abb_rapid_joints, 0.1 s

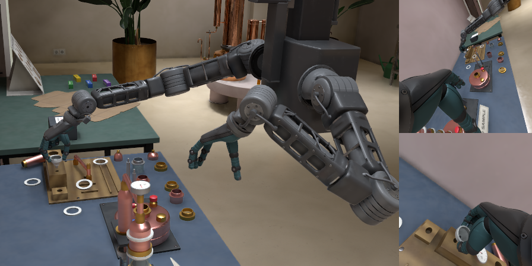R joints 59 37 -59 54 54 -48 16, 735 -365 118, 0 -1 -100, 100 0 0, 35, tips 15 22 124, 24 72 125, 6 72 125, -10 42 57. L joints 4 57 16 131 89 -91 -18, 390 299 332, 0 -1 -100, -58 82 -1, 96, tips 15 12 123, 21 -106 124, 4 -106 125, -13 -107 122. Torso joints 346. Base. Camera 839 1359 851, -33 -88 -35, -94 33 5
T_ROB_R: MoveAbsJ [58.6,36.8,-58.6,54.1,53.7,-48.2,15.5], vmax, fine, tool0;
T_ROB_R: g_MoveTo 34.8;
T_ROB_R: Set_thumb [15.5,21.9,124.2];
T_ROB_R: Set_index [23.9,71.8,125.3];
T_ROB_R: Set_middle [6.0,71.6,125.0];
T_ROB_R: Set_ring [-9.8,41.6,56.7];
T_ROB_L: MoveAbsJ [4.4,57.5,16.3,131.0,88.8,-90.6,-17.5], vmax, fine, tool0;
T_ROB_L: g_MoveTo 96.0;
T_ROB_L: Set_thumb [15.1,12.0,123.1];
T_ROB_L: Set_index [21.1,-105.7,124.2];
T_ROB_L: Set_middle [4.0,-106.2,125.3];
T_ROB_L: Set_ring [-12.5,-106.9,121.5];
Set_torso [345.8];
Set_base [0.0,0.0,0.0];

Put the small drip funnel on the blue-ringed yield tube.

T_ROB_R: MoveAbsJ [58.9,37.1,-58.4,54.7,53.8,-48.9,15.6], vmax, fine, tool0;
T_ROB_R: g_MoveTo 20.1;
T_ROB_R: Set_thumb [17.0,38.8,120.3];
T_ROB_R: Set_index [22.9,62.9,123.3];
T_ROB_R: Set_middle [5.6,63.1,122.2];
T_ROB_R: Set_ring [-9.7,41.4,56.8];
T_ROB_L: MoveAbsJ [4.5,57.5,16.2,131.0,88.9,-90.6,-17.5], vmax, fine, tool0;
